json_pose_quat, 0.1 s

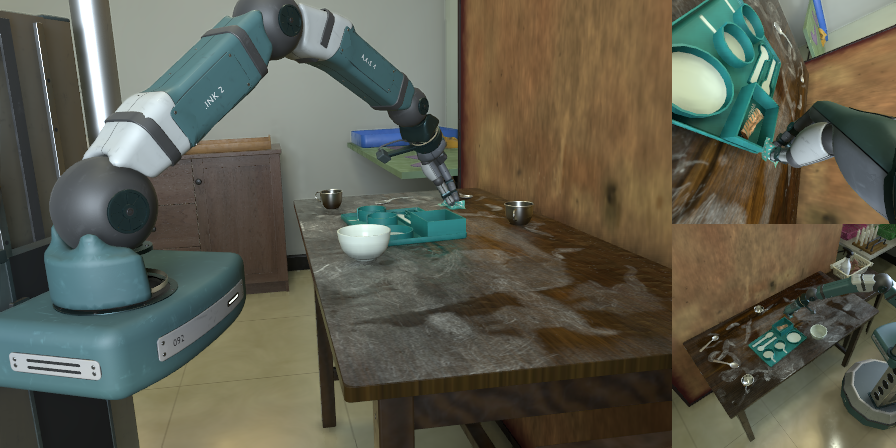R 388 655 92, 42 2 -91, -6 100 -1, 0, tips 16 39 126, 22 52 126, 4 48 124. Base. Camera 499 -542 315, -28 93 -22, 96 28 -5
{"arm": {"position": [0.388, 0.655, 0.092], "rotation": [0.216, -0.031, 0.976, 0.003], "gripper": 0.000, "thumb": [0.016, 0.039, 0.126], "index": [0.022, 0.052, 0.126], "middle": [0.004, 0.048, 0.124]}, "base": [0.000, 0.000, 0.000]}

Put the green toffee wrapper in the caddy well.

{"arm": {"position": [0.362, 0.698, 0.072], "rotation": [0.217, -0.055, 0.975, 0.012], "thumb": [0.016, 0.059, 0.118], "index": [0.020, 0.039, 0.121], "middle": [0.004, 0.044, 0.123]}}
